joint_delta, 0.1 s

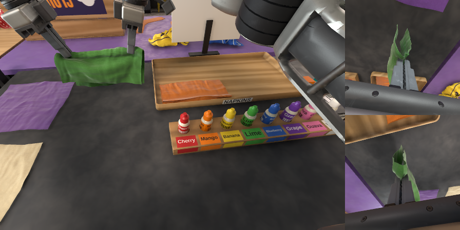R joints 105 -4 -92 37 -70 86 -48, 575 51 170, 8 26 -96, -100 0 -8, 2. L joints 102 36 -87 59 -74 94 -66, 576 235 171, 8 -26 -96, 100 -1 8, 2. Torso joints 293. Base. Head -8 48. Camera 118 -11 365, 66 -9 -74, -14 -99 0

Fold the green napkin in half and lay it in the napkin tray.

R502532495542489482505498 L500489501508489479512498 E499499
